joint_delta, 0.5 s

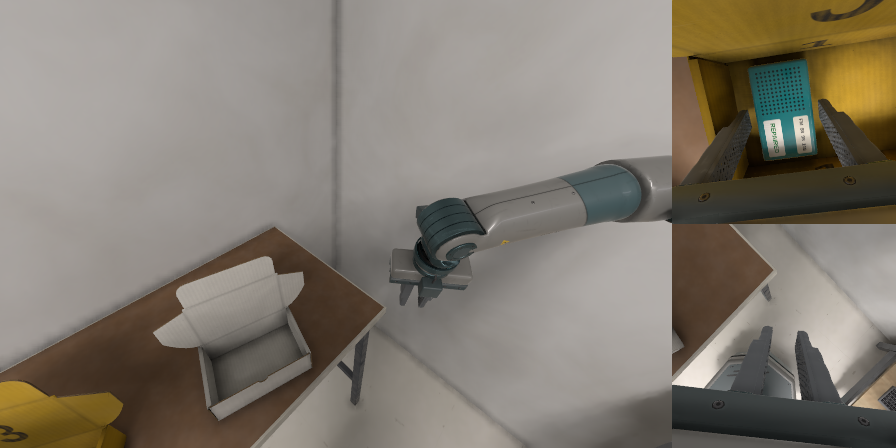R joints 102 45 -105 139 -104 83 -72, 475 -198 227, 25 -6 -97, -21 -98 0, 28. L joints 87 115 -125 130 -121 53 -144, 233 573 40, 16 3 -99, 20 -98 0, 81. Torso joints 816. Base. Camera 140 -5 704, 79 -6 -61, -8 -100 0

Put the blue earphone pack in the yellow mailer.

R500499496499497497501500 L473553757569696691451500 T502 B500500500
